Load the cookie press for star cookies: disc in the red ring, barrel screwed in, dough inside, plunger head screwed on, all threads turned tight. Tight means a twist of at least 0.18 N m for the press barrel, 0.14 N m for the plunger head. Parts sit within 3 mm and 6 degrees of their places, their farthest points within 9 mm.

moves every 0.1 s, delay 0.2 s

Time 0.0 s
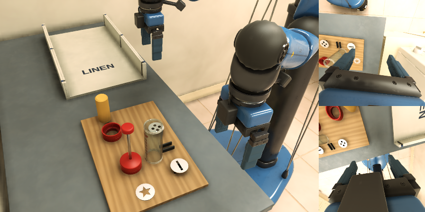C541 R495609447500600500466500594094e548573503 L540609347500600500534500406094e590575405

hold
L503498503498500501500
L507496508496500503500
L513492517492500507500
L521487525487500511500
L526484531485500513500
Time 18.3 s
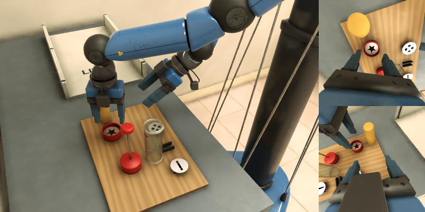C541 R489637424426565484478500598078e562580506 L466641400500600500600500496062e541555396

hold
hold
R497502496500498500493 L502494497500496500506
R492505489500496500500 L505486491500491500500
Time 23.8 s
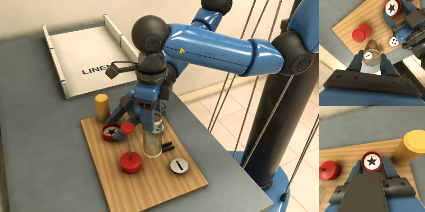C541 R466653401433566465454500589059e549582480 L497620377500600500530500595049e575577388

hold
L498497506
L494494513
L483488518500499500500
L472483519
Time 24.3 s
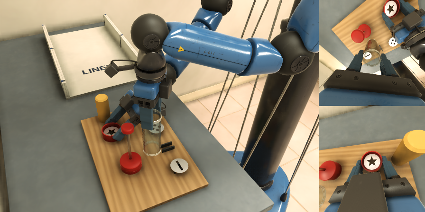C541 R466653401433566465454500589059e549582480 L496618380500600500530500595049e574576388

L462479513
L456478505
R500500500 L454477501
L455478501
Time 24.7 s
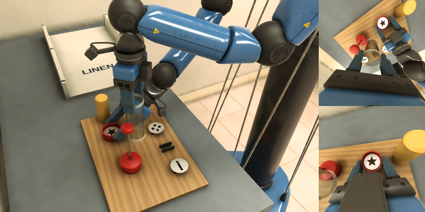C541 R466653401433566465454500589059e549582480 L480610385500600500529500596049e558569389

L461485505
L469495511
L484512519
L498526525
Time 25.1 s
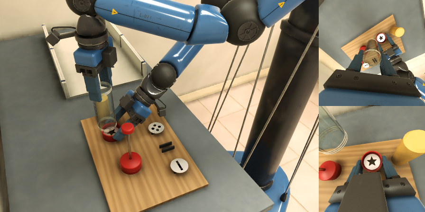C541 R466653401433566465454500589059e549582480 L463604388501600500529500596049e542557390

L507532526
L510531523
L508524515
L504517508
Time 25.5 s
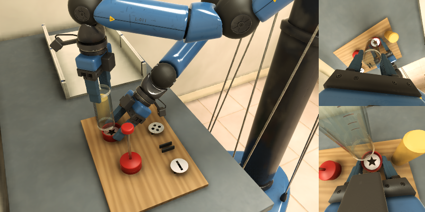C541 R466653401433565465454500589059e549582480 L464617399500600500529500596049e544558395

L501511503
L500507501500499500500
L500504500
L500503500
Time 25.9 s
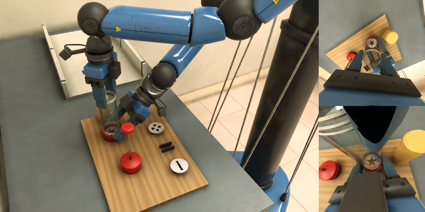C541 R466653401433566465454500589059e549582480 L465623401500600500528500596049e545559396

L501502500
hold
hold
hold
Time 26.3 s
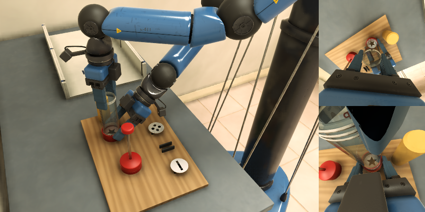C541 R466653401433565465454500589059e549582480 L465623401500600500528501596049e545559396

L500501500500514500500
L500501500500528500500
L500501500500541500500
L500501500500550500500
L500501500500554500500
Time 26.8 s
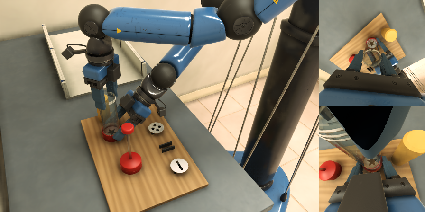C541 R466653401433565465454500589059e549582480 L465623401500600500554500584049e545559396

L500501500500555500500
L500501500500555500500
L500501499500555500500
L500501499499555500500
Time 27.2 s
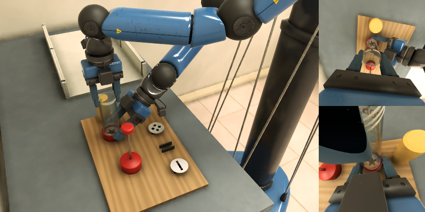C541 R466653401433565465454501589059e549582480 L465623401500600500598500519049e545559396

L500501500499555501500
L500501500499555501500
L500501500500555500500
L500501500500555500500
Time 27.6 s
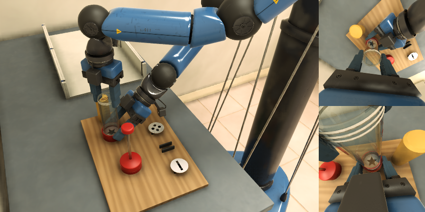C541 R466653401433565465454500589059e549582480 L465623401500600500580500441049e545559396

L500501500500555500500
L500501500499554500500
L500501499499554501500
L500501499500554501500
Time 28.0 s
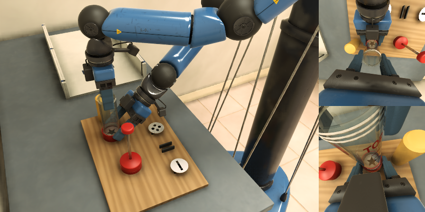C541 R466653401433565465454500589059e549582480 L465624401500600500510500401049e545559396

L500501499499554500500
L500501500499555500500
L500501499499554500500
L500501499499554501500
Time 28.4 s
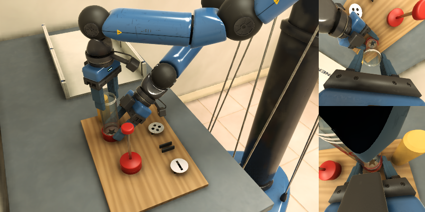C541 R466653401433565465454500589059e549582480 L465624401500600501427501432049e545559396

L500501499499555501500
L499501499499555501500
L499501500499554501500
L499501500499554501500
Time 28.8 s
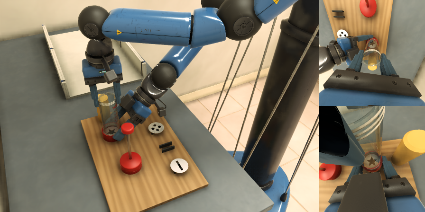C541 R466653401433565465454500589059e549582480 L466624401500600501400500508049e545559395

L499501500500555501500
L499501500500555501500
L499501500500553501500
L499501500500544501500
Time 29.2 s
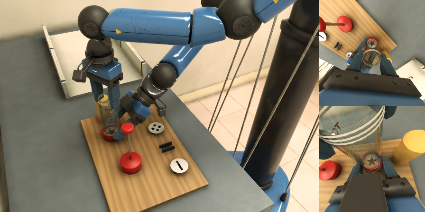C541 R466653401433565465454500589059e549582480 L465624401501600500431500572049e545559396

L499501500500534501500
L500501500500519501500
hold
L499501500500501500500
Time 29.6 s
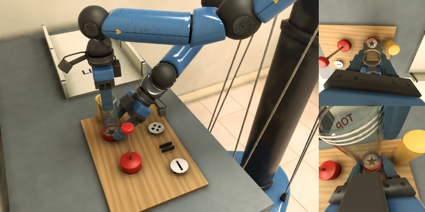C541 R466653401433565465454500589059e549582480 L465624401500600500483500599049e545559396

hold
hold
L500500500500500500500
hold
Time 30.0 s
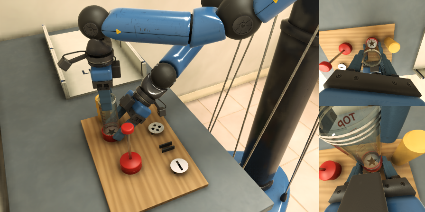C541 R466653401433566465454500589059e548582480 L465624401500600499486501599049e545559396

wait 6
L500499500500500500512
L500500500
hold
hold
hold
L500500500500492500500
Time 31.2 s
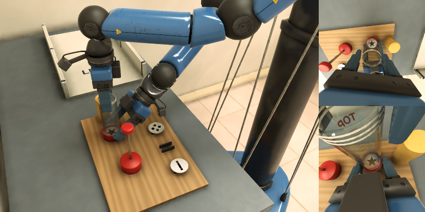C541 R466653401433565465454500589059e549582480 L465624401500600500486501599061e545559396

L500501500500479501500
L500501500500466501500
L500500500501456500500
L500499500501450500500
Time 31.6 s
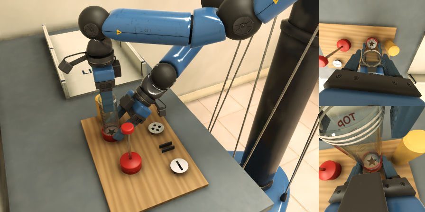C541 R466653401433565465454500589059e549582480 L465624401500600500450500587061e545559396

L500500500500448500500
L500500500500449500500
L500500500500449500500
L500500500500448500500
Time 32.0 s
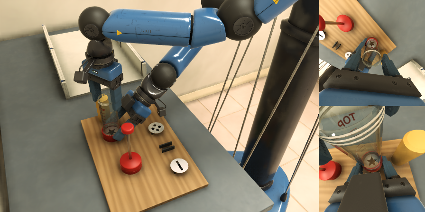C541 R466653401433565465454500589059e549582480 L465624401500600500407500536061e545559396

L500500500500448500500
L500499500500449500500
L500499500500449500500
L500500500500448500500
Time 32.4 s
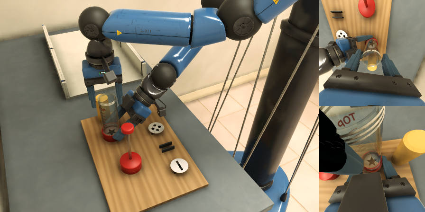C541 R466653401433565465454500589059e549582480 L465624400500600500408499460061e545559396

L500500500500448500500
L500500500500449500500
L501500500501449500500
L501500500501448500500
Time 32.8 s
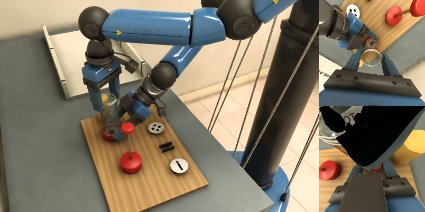C541 R466653401433565465454500589059e549582480 L465624401500600500473500404061e545559396

L500499500500448500500
L500499501500449500500
L500500501500449500500
L500500500500449500500
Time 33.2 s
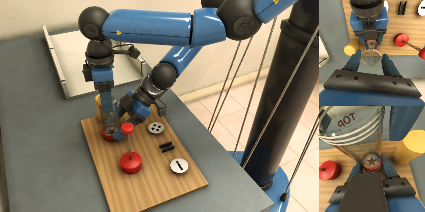C541 R466653401433565465454500589059e549582480 L465624401500600500540500408061e545559396

L500500500500448500500
L500500500500448500500
L500500500500449500500
L500499500500449500500
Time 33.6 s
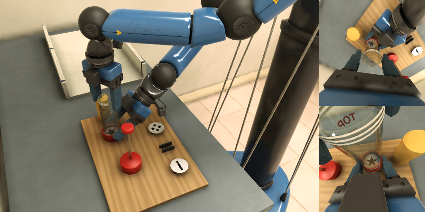C541 R466653401433565465454500589059e549582480 L465624401500600500593500464061e545559396

L500499500500448500500
L500500500500454501500
L501500500500463501500
L501500500500477500500
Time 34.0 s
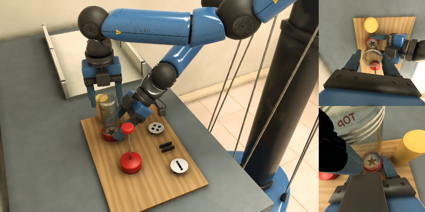C541 R466653401433565465454500589059e549582480 L465624401500600500593500537061e545559396

L500500500500490500500
hold
L500500500500500500480
hold
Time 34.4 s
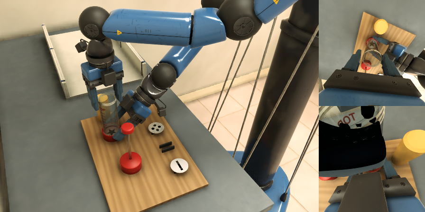C541 R466653401433565465454500589059e549582480 L465624401499600500583501556061e545559396

L500499500
hold
hold
L500499500500508500500
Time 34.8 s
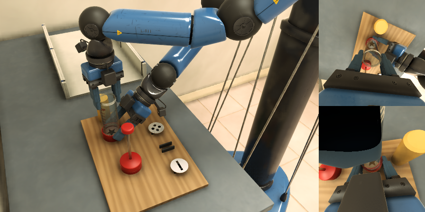C541 R466653401433565465454500589059e549582480 L465624401500600500583500556049e545559396

L500499500500520500500
L500499500500534500500
L500500500500545500500
L500500500500550500500
